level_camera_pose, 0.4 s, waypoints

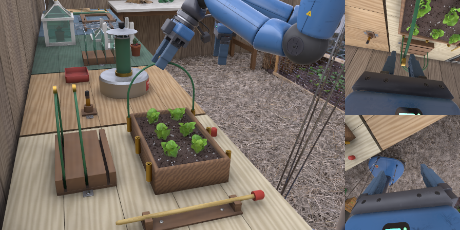R 174 341 1214, -5 100 1, -4 -1 100, 94. L -34 288 963, -55 82 -17, 29 0 -96, 35. Base. Camera 522, 1 43 90, 100 -1 0
R543585554495600501496499600094 L491572491445582483529500404035 B500500500

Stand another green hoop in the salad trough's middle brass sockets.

R543585553 L493570491445582484529500404036
